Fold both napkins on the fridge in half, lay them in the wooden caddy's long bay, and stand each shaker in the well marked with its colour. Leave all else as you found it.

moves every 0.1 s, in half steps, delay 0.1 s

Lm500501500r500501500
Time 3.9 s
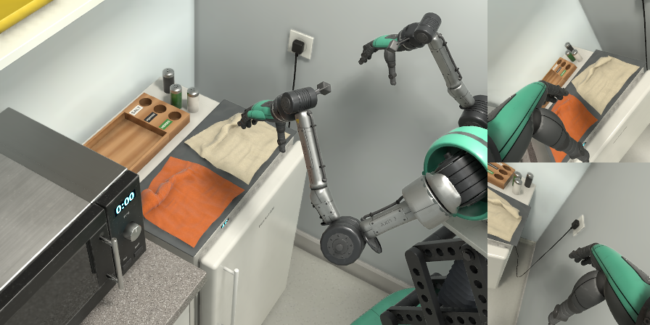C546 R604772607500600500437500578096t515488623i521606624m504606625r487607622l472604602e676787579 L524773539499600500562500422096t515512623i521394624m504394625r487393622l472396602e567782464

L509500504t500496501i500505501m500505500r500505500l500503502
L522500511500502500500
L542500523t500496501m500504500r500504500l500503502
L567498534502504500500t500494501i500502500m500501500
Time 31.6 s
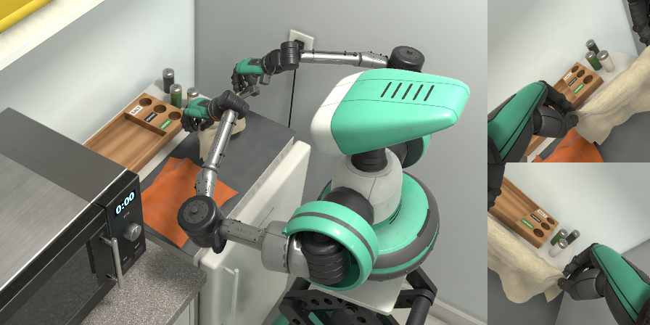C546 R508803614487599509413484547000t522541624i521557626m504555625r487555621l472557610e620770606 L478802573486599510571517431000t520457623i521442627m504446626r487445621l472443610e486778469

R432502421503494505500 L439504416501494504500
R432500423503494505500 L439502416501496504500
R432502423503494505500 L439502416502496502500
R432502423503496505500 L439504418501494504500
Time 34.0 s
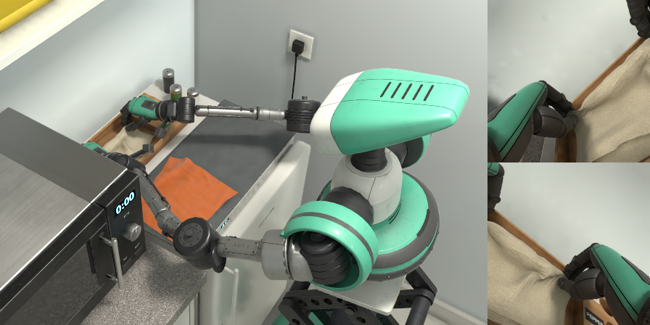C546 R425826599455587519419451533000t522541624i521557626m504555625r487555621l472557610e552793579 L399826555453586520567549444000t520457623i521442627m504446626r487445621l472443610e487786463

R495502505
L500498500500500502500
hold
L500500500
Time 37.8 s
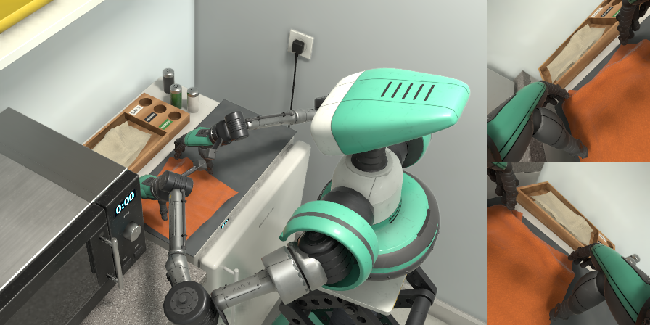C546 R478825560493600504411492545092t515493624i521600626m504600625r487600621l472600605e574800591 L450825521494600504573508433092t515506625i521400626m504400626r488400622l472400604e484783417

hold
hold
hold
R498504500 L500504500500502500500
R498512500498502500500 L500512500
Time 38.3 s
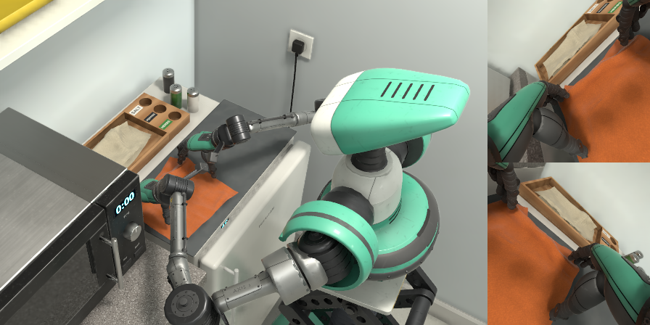C546 R479826559495600503411494545092t515493624i521600626m504600625r487600621l472600605e574800590 L452826519496600504573506432092t515506625i521400626m504400626r488400622l472400604e485784416

R498522500 L500520498498504500500
R496528501500504500500 L500528498498506500500
R496530501500506500500 L498530498
R496524499 L498526498500504500500
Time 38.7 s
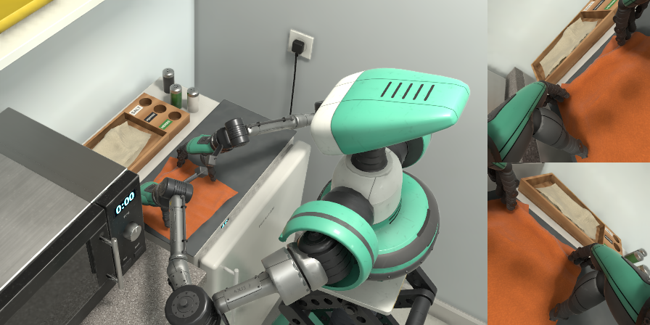C546 R479830559496600503412495547092t515493624i521600626m504600625r487600621l472600605e575802590 L452830519496600503571505430092t515506625i521400626m504400626r488400622l472400604e485785416

R498518500500502500500 L500516500
R500512500
R500508500 L500510498
R500506500 L498508498
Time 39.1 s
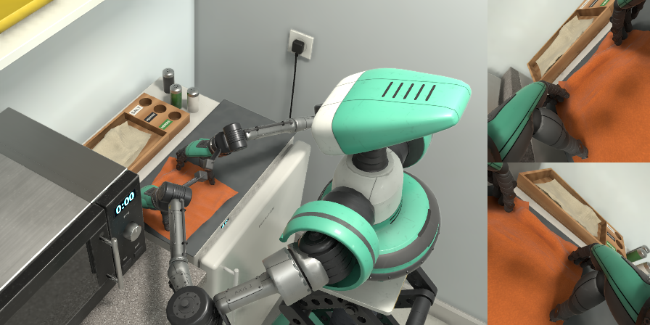C546 R478833558496600502413495549093t514493624i521600625m504600625r487600621l472600605e574803588 L452832519496600503570505429092t514507625i521400626m504400626r488400622l472400604e486786416

R504506499t501501500 L503506496
R509504496t502502500 L510506492
R514504493 L519506487t501500499
R518504491 L525506485
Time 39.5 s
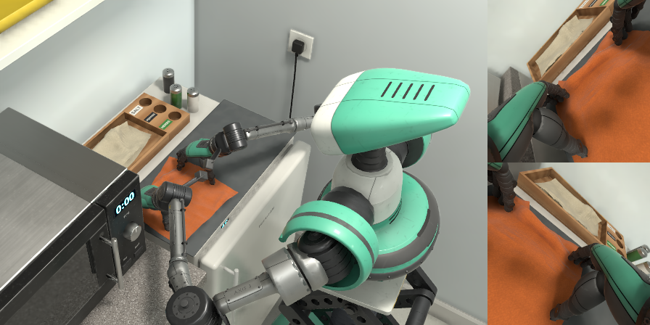C546 R479833558496600502413496549091t514495624i521600625m504600625r487600621l472600605e575803589 L452832519496600503570504429090t514505625i521400626m504400626r488400622l472400604e486785416

R522504490t502497500 L530506484t502506498
R522506490t502494500 L527506485t503509498
R516506491t501492499 L520506490t503510498
Rt501490498 Lt504510498
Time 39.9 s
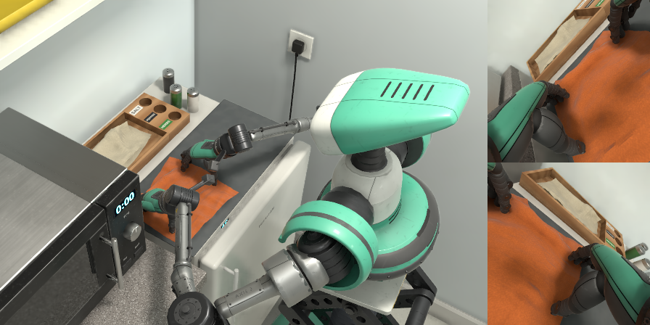C546 R482833557496600502413495549085t516500626i521600626m504600625r487600621l472600605e577804589 L457832516496600503570505429086t513501625i521400626m504400626r488400622l472400604e487785412

Rt501489497 L507506497t503509499
R504506499t501489497 Lt503508499
hold
R502504498500500500500t500494499 L502504498
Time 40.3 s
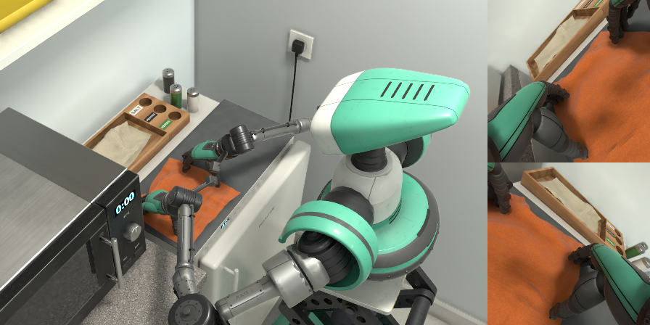C546 R483833556496600502413495549093t516493624i521600626m504600625r487600621l472600605e577804589 L458832516496600503570505429093t515508624i521400626m504400626r488400622l472400604e487786411

R498500502 L497502504
R495500505t499497499 L490500508t502504499
R495500505t499499500 L488502508
R495502505t499502500 L490502508t501499501
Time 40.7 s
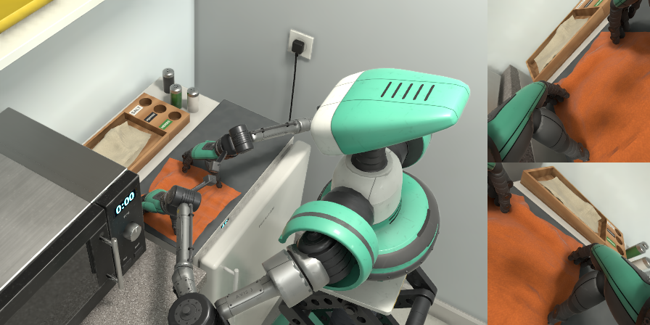C546 R482833557496600502413496549096t516488623i521600626m504600625r487600621l472600605e577804589 L457832516496600502570504429096t516512623i521400626m504400626r488400622l472400604e487786412

R491502506t499504501 L488502510t500497501
R488502508t499503501i500498500m500499500r500499500l500499500 L483502513t500494502i500499500
R488502510t499516504i500492501m500494500r500494500l500495502 L481502515t499489503i500504501m500502500r500503500
R488504510t500525505i500487501m500492500r500493500l500495503 L481502515t499476505i499512502m500506500r500506500l500504502
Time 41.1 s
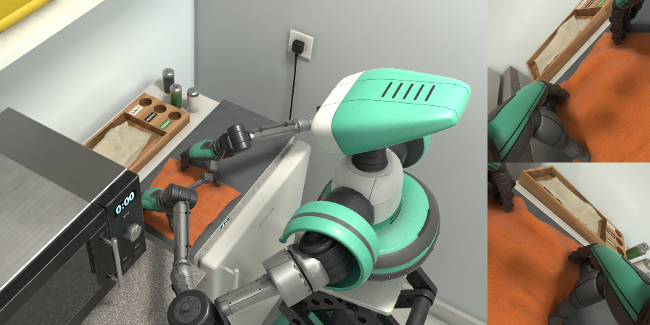C546 R481833558496600502413496549096t515487622i521600626m504600625r487600621l472600605e576804589 L454833518496600503570505429096t517514623i521400626m504400626r488400622l472400604e486786415

R492504509i500490501 Lt499463505i499518502m500509500l500505502
Rt500518503m500496500r500495500l500496502 Lt500466503i500516500m500509499r500505500l500506503
Rt500510501i500500499r500496500l500496502 Lt500482502i500505499m500505500r500504500l500504502
Rt500504500i500502499r500496500 Lt500513497i501483498m500492500r500494500l500496498
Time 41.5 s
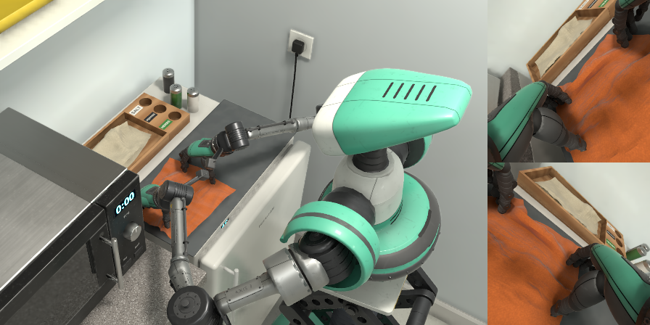C546 R480833559497600502413496549076t515499626i521588627m504592625r487593621l472593608e575803589 L453832520497600502570504429067t515495627i520417628m504408625r488406622l472404607e486786417

Rt500501500i500504499 Lt500518496m500490500r500492500l500494497
Rt500502500i500502500r500497500l500498501 Lt500519496
R498506502t500502500i500502500 L500506498t500517496i500496499
Lt500513496m500499500
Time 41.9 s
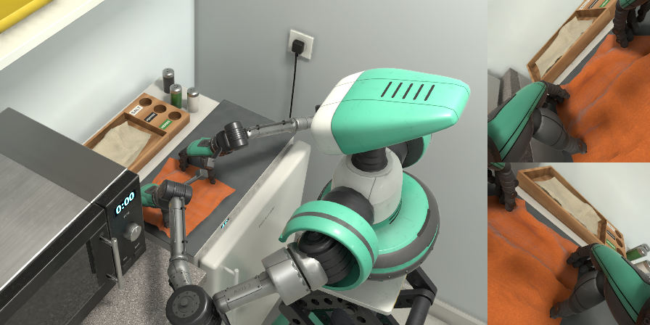C546 R479833559497600502413496549081t515495625i521591626m504591625r487589621l472591609e575803589 L452832521496600503570505429088t515503625i521401626m504401625r488400622l472403606e486786417

Rt500503500
Rt500502500m500501500 L500502500t500503498
Ri500501500 Lt500499500
Lt503486503i500503500m500504500r500504500l500503502
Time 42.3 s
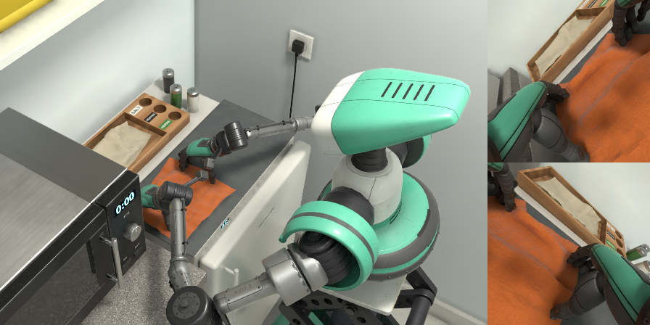C546 R479833559497600502413496549082t515495624i521591626m504592625r487587621l472589609e575803589 L452833520496600503570505429096t515515622i521400625m504400625r488399622l472402605e486786417

R502504500 Lt504480504i500511502m500515500r499515501l497504502
Lt505468505i501515502m499512501r498515501l497513505
Lt503469503i503511502m498506503r496512502l497514504
Lt503469501i502511501m499507503r497510502l498514504
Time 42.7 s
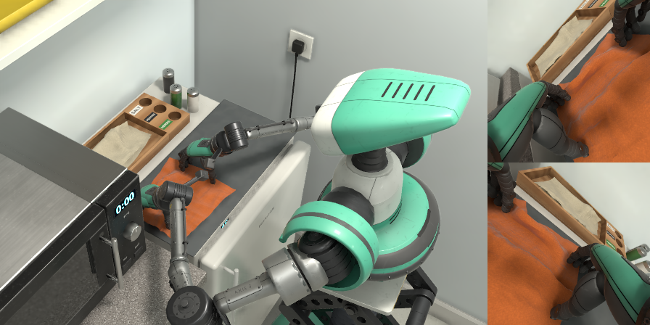C546 R479833559496600502413496549082t514496624i521592626m504592625r487587621l472589609e575803589 L452832520496600503570504429073t518500625i522412627m504412626r486413623l469410609e486786417

Lt504468499i501510501r499509501l499514502
Lt504469497i499510500m500510501r501511500l500514501
Lt504471496i499510500m500510500r502511500l500513501
Lt503478496i499510500m500510500r501510500l502510500
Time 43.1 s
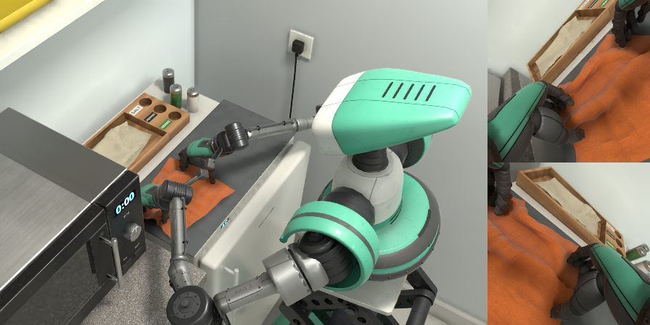C546 R479833559496600502413496549081t515496624i521592626m504592625r487587621l472589609e575803589 L452832520497600502570504429043t520478627i523423628m503419629r484423624l468427612e486786417

Li499509500m501510500r501510499l502507499
Li499511498m501510499r501511498l501503499
Li499512498m501511499r502511498l501502499
Li499511498m500511499r501509498l502504499
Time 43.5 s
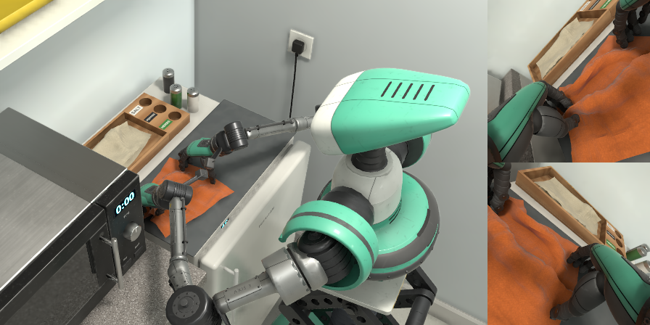C546 R479833559496600502413496549083t515495624i521592626m504592625r487587621l472589609e575803589 L451832520495600504570506429010t523457623i522437627m503426629r486439623l470437612e486786417

Rt501504500i500497499m500497500r500497500l499504499 Lm500511499r501505499
Rt503519500i500485500m500488500r500489501l495499500 Lm501512498l502504499
Rt504532501i502490501m499493502r497493503l498486503 Lm501512497l501502499
Rt503529502i502493502m498493503r497493503l498486503 Lm501512497l501502499
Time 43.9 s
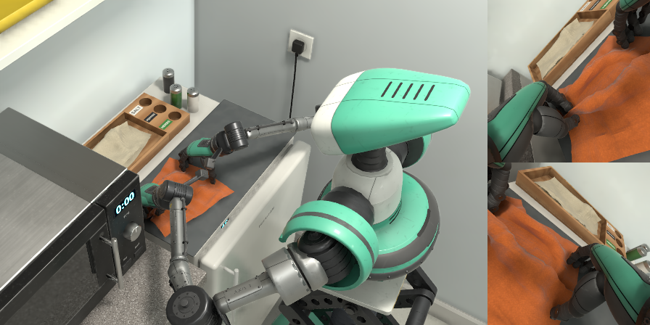C546 R479833559497600502413496549077t515496624i521587625m504588625r487584622l471589609e575803589 L452832521495600504570506429005t522458623i521443626m503432629r487445621l472441611e486786417

Rt502525501i501493501m499493502r498492501l498490502 Lm500510497
R497508504t503525499i500493501m500492502r500490500l496497500
Rt503526498i500493501m500491501r501489499l496499500
Rt504526497i500493501m500491500r502490499l499497500
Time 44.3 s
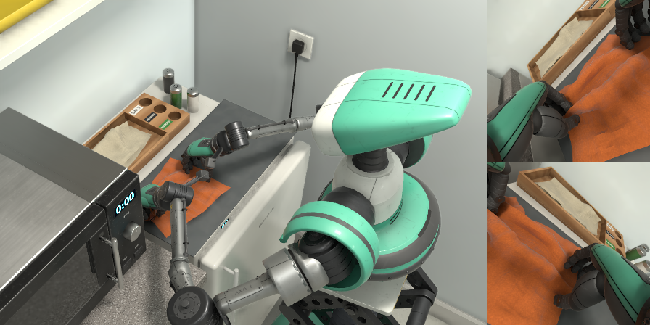C546 R480832559497600502413496549047t517515626i523576627m503578628r485573624l468573613e575803589 L452832520496600503570506429000t523458623i521443627m504444626r488445621l473443610e486786417

Rt503520497i499492500m500489499r502490499l502494500
Ri499489499m501489499r502490499
Ri499489498m501489499r501492498
Ri499489498m501489498l501498499
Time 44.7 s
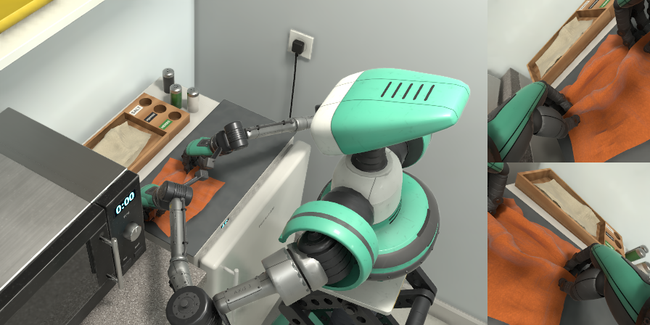C546 R478833559495600503413495548012t520542623i522567628m503572629r487560623l468567613e575803589 L452832520496600503570505429000t523458624i521444626m504445625r488445621l473443610e486786417

Ri499491498m500488497
Rm500488497r500499500l501497499
Ri500496499m501489497l502495499
R502504498m501492498l502495499 L500500500
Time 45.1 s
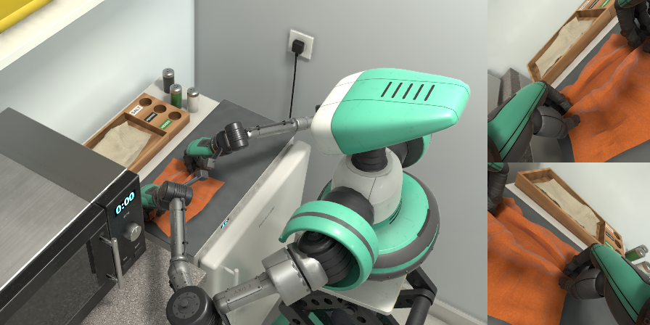C546 R479833559495600503413494549003t521543624i521558626m503562627r487555621l469564612e575803589 L452832520496600503570505429000t523458624i521444626m504445625r488445621l473443610e486786417

R502502498l502496499
R502500498l501497499 L500498500
R502496498t500502499l501498499 L500494500
R502490500l501498499 L498486498
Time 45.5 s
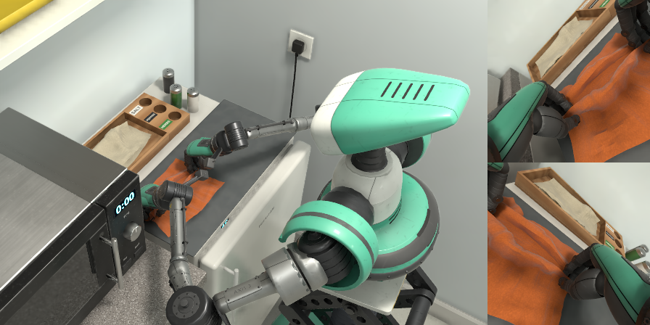C546 R479833559496600503413495549000t521543624i521558627m504557626r487555621l472559610e575803589 L452832520496600503570505429000t523458623i521443626m504445625r488445621l473443610e486786417

R502480500500498500500 L498476498500496502500
R502468502500496500500 L498466500500494502500
R502460502500494498500 L500460500500494500500
R502458502500494498500 L498458500500494500500
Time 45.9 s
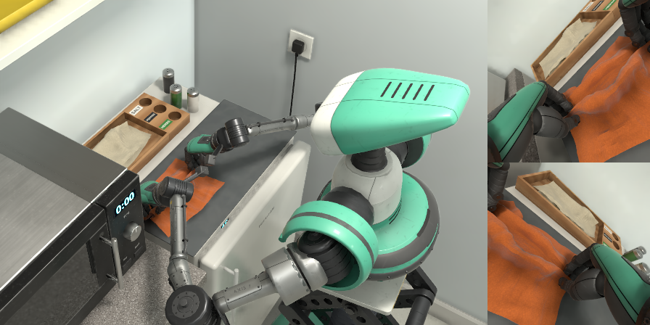C546 R479829559496600502412495547000t521542623i521557626m504555625r487555621l473557610e575802589 L452828520495600503572505430000t523458623i521443626m504445625r488445621l473443610e485785417

R500464502 L498464498
R500474502500498500500 L500472498500496500500
R500484500500498500500 L500484498
L500494500
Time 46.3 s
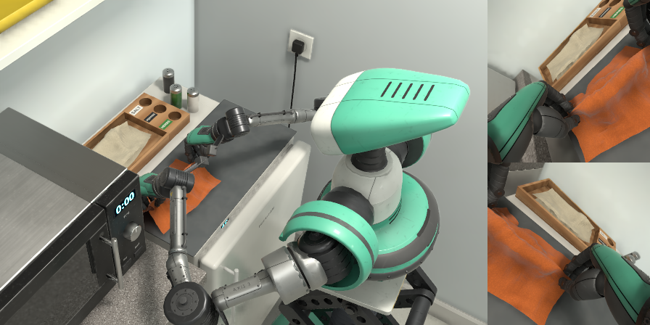C546 R479822560497600502411496545000t521542623i521557626m504555625r487555621l473557610e573800591 L452820520495600503574505433000t523458623i521443626m504445625r488445621l473443610e484783417

hold
hold
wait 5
R495488505502498502500 L495490503502500502500
R490474510505498507500 L490478508503500505500
